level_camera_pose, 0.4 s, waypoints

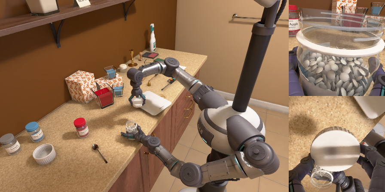R -67 598 783, 0 100 -1, 99 0 12, 47, tips 0 -31 96, 8 29 97, -8 25 97. L -115 692 688, -72 4 69, 69 0 72, 83, tips 0 47 96, 8 -48 96, -8 -48 97. Camera 731, -3 57 82, 100 5 0
R483649446500600499599500512047t500500500i500500500m500500500 L471673422428504569569500572083t500500500i500500500m500500500

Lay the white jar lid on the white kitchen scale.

R493656466500600500599500489032t500540483i500464487m500469488 L473673420428504569569500572080t500498500i500502500m500502500
